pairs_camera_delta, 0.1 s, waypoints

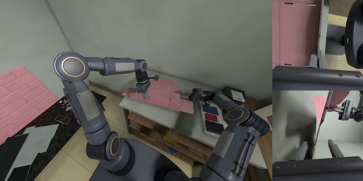R 348 30 697, -97 -5 25, -16 -62 -77, 60. L 72 48 616, 24 83 50, -42 55 -72, 2. Base. Camera 619, 0 -67 -75

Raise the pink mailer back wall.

R: position x=-58 y=-9 z=+22 rotation rx=-2.1 ry=-6.5 rz=-8.5 | L: position x=+0 y=+0 z=+0 rotation rx=+0.3 ry=-0.1 rz=-0.1 grip=-2 | base forward=+0 left=+0 turn_left=+0.0
